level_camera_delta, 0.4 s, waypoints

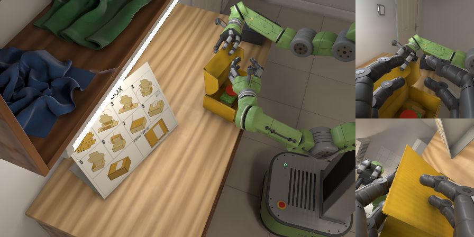R 190 959 1036, -36 10 -93, -49 83 28, 31, tips 19 -33 147, 18 15 143, -18 28 147, -18 -27 147. L 245 869 879, 7 6 100, 100 0 -7, 30, tips 19 24 146, 18 -22 147, -18 -22 146, -18 22 146. Base. Camera 1999, 0 81 59, 100 0 0

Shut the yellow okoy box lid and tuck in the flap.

R498495499502500503488t500504500i500492501m500493502r500509502 L422495563495489500527t500513500i500485500m500486500r500514500 B500500500
